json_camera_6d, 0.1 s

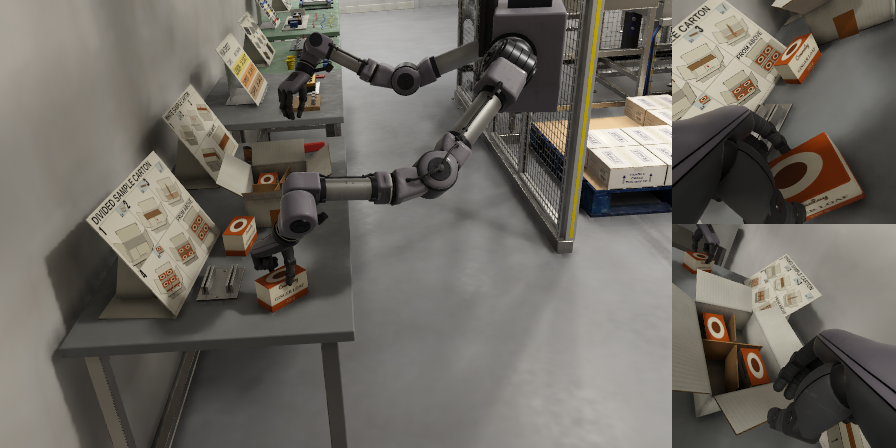R -134 -358 1972, 0 93 37, -69 27 -67, 18, tips 15 30 124, 22 63 126, 5 63 125, -11 40 66, -27 38 59. L -135 120 1417, 7 89 45, 77 24 -59, 33, tips 12 -12 124, 23 -77 125, 5 -44 69, -11 -40 62, -27 -38 56. Base. Camera 814, -7 -89 -46
{"right": {"position": [-0.134, -0.358, 1.972], "rotation": [0.720, 0.258, -0.644, -0.694, 0.270, -0.668], "gripper": 0.018, "thumb": [0.015, 0.030, 0.124], "index": [0.022, 0.063, 0.126], "middle": [0.005, 0.063, 0.125], "ring": [-0.011, 0.040, 0.066], "little": [-0.027, 0.038, 0.059]}, "left": {"position": [-0.135, 0.120, 1.417], "rotation": [0.636, -0.390, 0.666, 0.769, 0.241, -0.592], "gripper": 0.033, "thumb": [0.012, -0.012, 0.124], "index": [0.023, -0.077, 0.125], "middle": [0.005, -0.044, 0.069], "ring": [-0.011, -0.040, 0.062], "little": [-0.027, -0.038, 0.056]}, "base": [0.000, 0.000, 0.000]}

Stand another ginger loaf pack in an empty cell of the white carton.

{"right": {"position": [-0.134, -0.358, 1.972], "rotation": [0.720, 0.258, -0.644, -0.694, 0.270, -0.668], "gripper": 0.018, "thumb": [0.015, 0.030, 0.124], "index": [0.022, 0.063, 0.125], "middle": [0.005, 0.064, 0.125], "ring": [-0.012, 0.040, 0.065], "little": [-0.027, 0.038, 0.059]}, "left": {"position": [-0.135, 0.120, 1.417], "rotation": [0.637, -0.390, 0.666, 0.768, 0.241, -0.593], "gripper": 0.018, "thumb": [0.019, -0.051, 0.114], "index": [0.020, -0.040, 0.112], "middle": [0.005, -0.044, 0.066], "ring": [-0.011, -0.040, 0.059], "little": [-0.027, -0.038, 0.054]}, "base": [0.000, 0.000, 0.000]}
